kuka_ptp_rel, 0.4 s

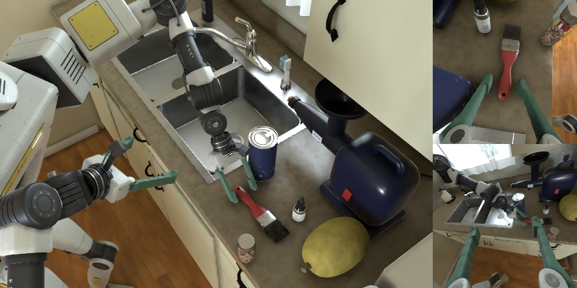R joints 125 29 -57 134 -68 -9 -38, 448 47 1291, 34 78 -52, 88 -46 -13, 124. L joints -44 139 44 109 -22 -9 -71, 636 218 939, 42 -38 -83, -67 -74 0, 60. Torso joints 458. Camera 749 -482 2066, -16 60 -78, 98 20 -5

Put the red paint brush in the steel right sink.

R: PTP_REL {A1 0.00, A2 -0.05, A3 -0.02, A4 -0.09, A5 -0.01, A6 -0.01, A7 -0.05}
L: PTP_REL {A1 -0.77, A2 0.99, A3 0.12, A4 -1.14, A5 0.44, A6 0.11, A7 0.16}
